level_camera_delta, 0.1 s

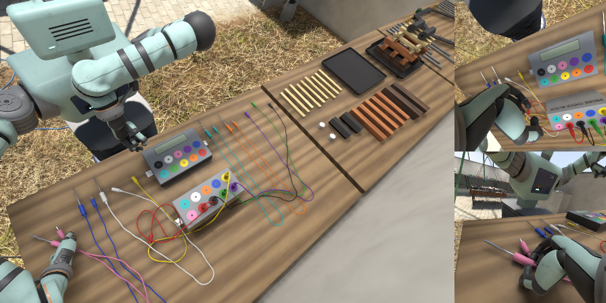R -403 765 42, -54 83 17, 30 0 95, 2, tips 15 29 89, 15 50 90, 6 37 59. L -159 546 280, 77 40 -50, 47 -88 2, 10, tips 14 -23 91, 15 -56 92, 5 -36 62. Base. Camera 1584, 12 88 46, 99 -14 0

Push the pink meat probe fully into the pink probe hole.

R504488500501500498499t502513493i503485493m500500497 L500500499500500500501t500500500i500501500m500500500 B500500500
